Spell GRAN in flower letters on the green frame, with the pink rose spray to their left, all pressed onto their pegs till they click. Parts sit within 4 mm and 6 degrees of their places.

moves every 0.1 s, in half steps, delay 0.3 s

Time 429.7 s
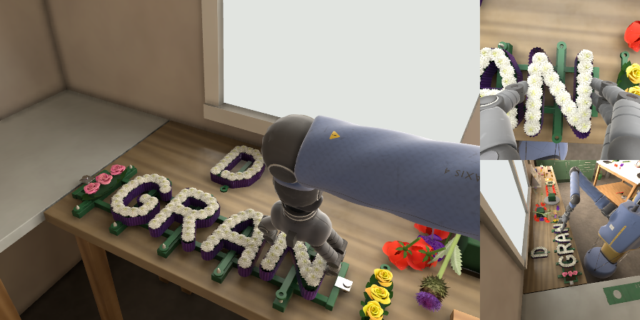C535 R536654390515593533589502454109t500432677i515563678m485565678e601551292

R498518497
R499524498e508516501
R499524498t500532498i500476499e507514500
hold
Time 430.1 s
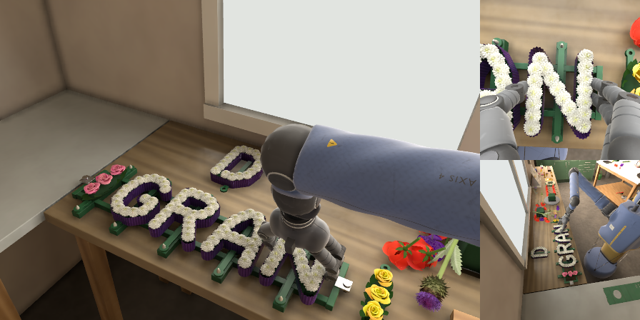C535 R536658390516593533589501454109t500432677i515563678m485565678e601553294

hold
hold
R499504496
R499490496
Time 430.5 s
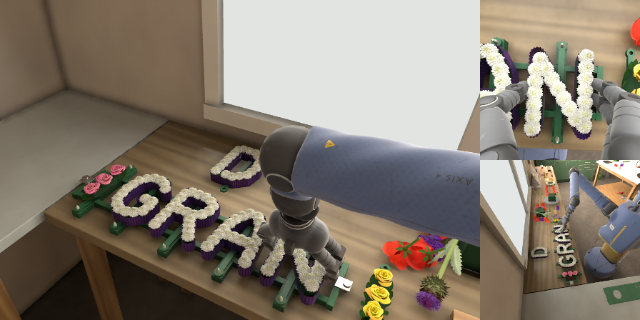C535 R536658390517593533589501454109t500433676i515564677m485566678e601553295

R498488497
hold
hold
R498492497t500516501i500488501m500488501
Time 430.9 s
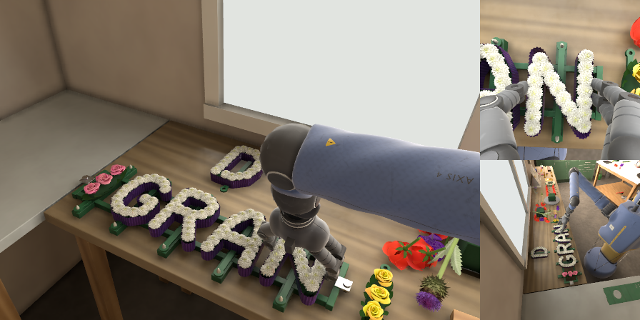C535 R536658390516593532589501454109t500433676i515563678m485565678e601553294

R498494497t500501500i500500501m500500501
R498496497t500499500i500502500m500502500
Rt500498500i500503500m500503500
Rt500497500i500503500m500503500
Rt500493500i500507500m500507500
Rt500495500m500504500
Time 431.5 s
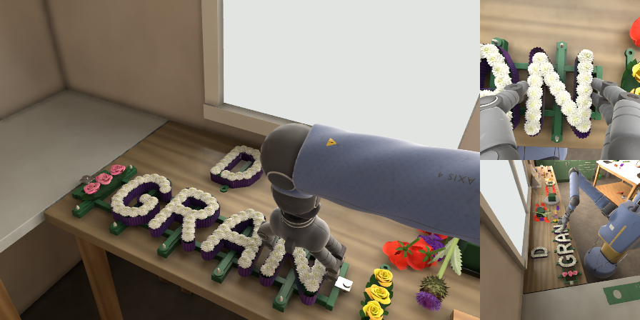C535 R536658390516593533589501454113t500431676i515565678m485567678e601553294

Rt500498500i500504500
R497488500t500498500i500504500m500503500
R497462500t500490500i500512500m500511500
R498434497t500485501i500514501m500518500e495478474
